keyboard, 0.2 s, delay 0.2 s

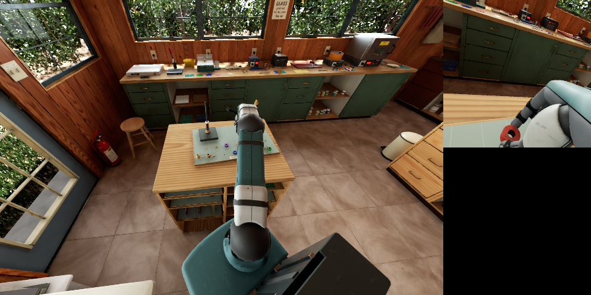R 107 642 894, -30 94 17, 49 0 87, 11, tips 15 29 124, 15 65 125, 7 44 66. Base. Camera 723, 0 71 70, 100 0 0

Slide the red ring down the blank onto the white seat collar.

> a30 r38 s11 q2 x11 middle 0 0 -1
